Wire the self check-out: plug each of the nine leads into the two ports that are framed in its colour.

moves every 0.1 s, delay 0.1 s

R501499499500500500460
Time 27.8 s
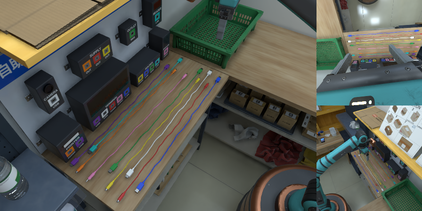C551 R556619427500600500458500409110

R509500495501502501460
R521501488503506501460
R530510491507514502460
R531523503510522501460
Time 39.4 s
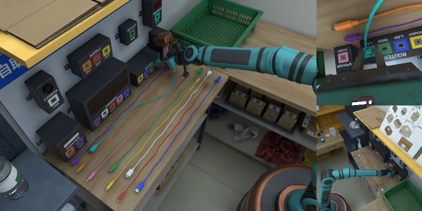C551 R504714493433559546444500417030

R502497499
R504493497
R507489495
R511486492499502499500
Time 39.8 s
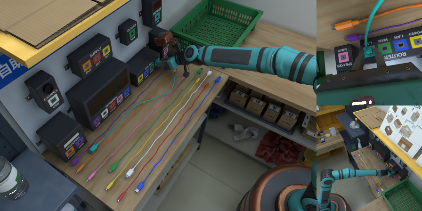C551 R504714493433559545444500417030

R513487491499504499500
R513490491497507497500
R512493493496510497495
R512494494494514496500
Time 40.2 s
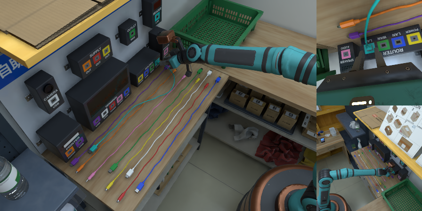C551 R508710491435560547441499419030

R513495495494517495500
R514494494493521494500
R516493494493524494500
R519492493493529494500
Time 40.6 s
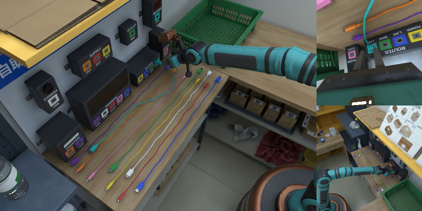C551 R511709489446566552429497429025

R522491493494533494500
R523490491496536495500
R525489491498538495500
R525489490500539496500
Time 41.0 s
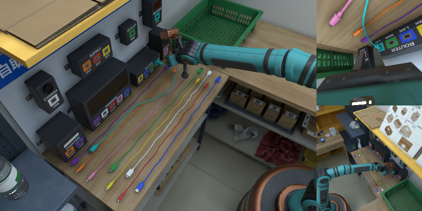C551 R517707487468573560411498455025

R526490489501539497500
R525492488503539497500
R526494487505538498500
R525498487507538497500
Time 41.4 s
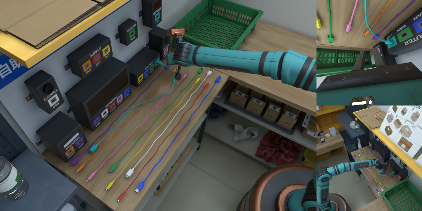C551 R525705485496574567400501494025

R525501487509537497500
R522505489511537496500
R519510490512535496500
R514514493511530496500
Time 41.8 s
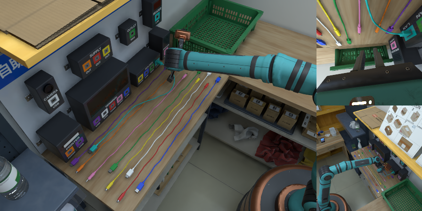C551 R532704481525568569405502532025

R509516494509522497500
R505515496506513498500
R504513497
R503508499
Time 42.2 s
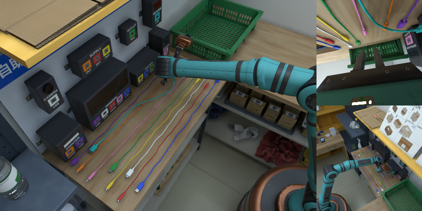C551 R535709479545559566418500557025

R502504499
hold
hold
hold
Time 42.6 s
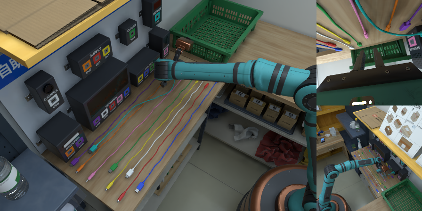C551 R536711479547558566419500558025

hold
R500512499499501500500
R500524500
R500532500
R500531500
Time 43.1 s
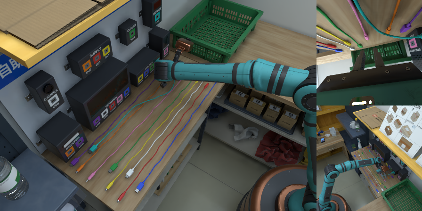C551 R536714479547559565419500559025

R501523499
R501515499
hold
R501503499500500500475
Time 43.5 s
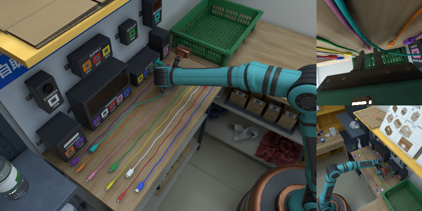C551 R536723479548559565419500559025

hold
hold
hold
hold
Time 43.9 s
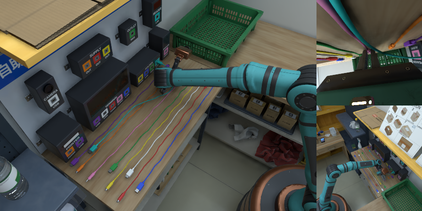C551 R536724479548559565419500559011

hold
R500488499499498501500
R499476500498495501500
R498468501495486503500
R497467502492477505500
R496470504491470506500
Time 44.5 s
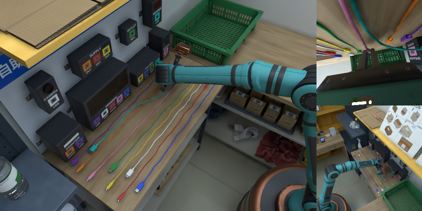C551 R535718480542561566415501553011

R495472506491466506500
R495473509492464506500
R496474512494463505500
R497476516495463505500
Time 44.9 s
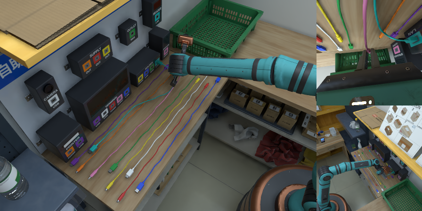C551 R534710482515570570402500521011

R498479520497462504500
R499483524499462504500
R500487526501462504500
R500489527503464504500
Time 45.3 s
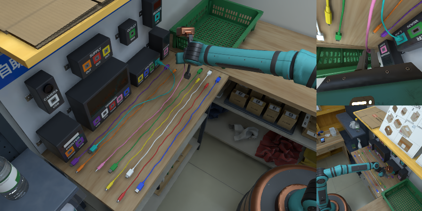C551 R533704488485573567402496482011

R500492526505466504500
R500494524506470503500
R499496522506473503500
R498496519506477503500
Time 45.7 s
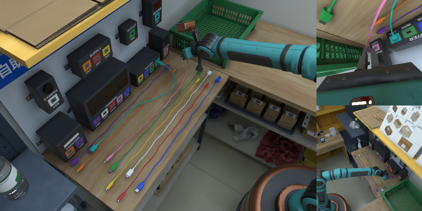C551 R533703496460570560414495449011

R496497518506479503500
R495498516507481503500
R494499515507481503500
R492501514507481503500
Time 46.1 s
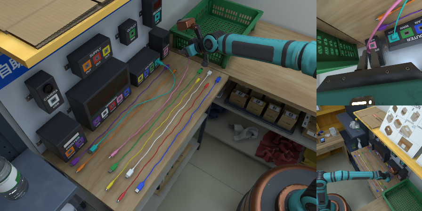C551 R531702501445565553428496431011

R489501515507482503500
R483504517506486503500
R479506518504491502500
R480507515
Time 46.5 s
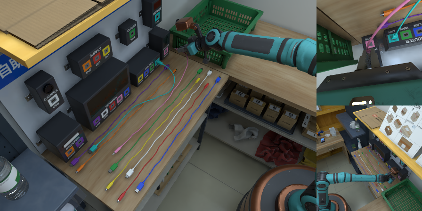C551 R528704507435560547441500419011

R485505510
R492502505
hold
hold
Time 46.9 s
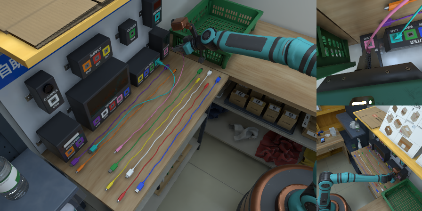C551 R523705510433559546444500417011

hold
hold
R497508501
R495517502
R493524504
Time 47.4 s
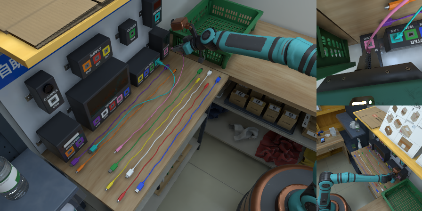C551 R523706511433559546444500417011

R493522504
R494514503
R494508503
R494503503
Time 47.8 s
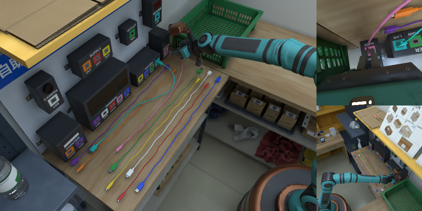C551 R521713512433559546444500417011

R494501503
R495499502
R496498502
R496498502
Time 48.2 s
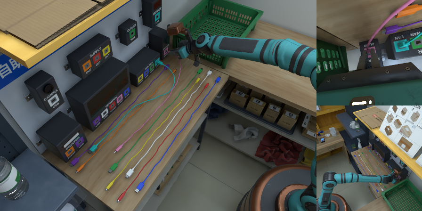C551 R519714513433559546444500417011

hold
R498498501
hold
hold
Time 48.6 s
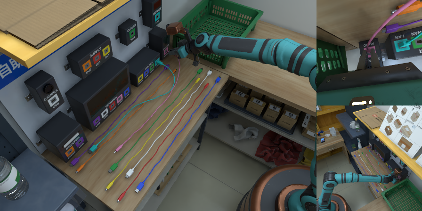C551 R518714514433559546444500417011

hold
R499498500
R498498501
R496498502
R495498503
R495498503
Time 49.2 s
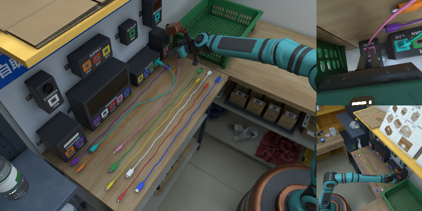C551 R517714514433559545444500417011

R495499503
R494499504
R493499505
R492499505
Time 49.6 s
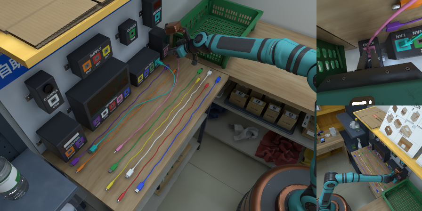C551 R516714515434560545444500417011

hold
hold
hold
R498499501
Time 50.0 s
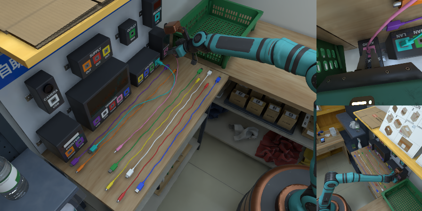C551 R516714515434560545444500417011

R500498499
R501498499
R501498499501500501519
hold
R501498499
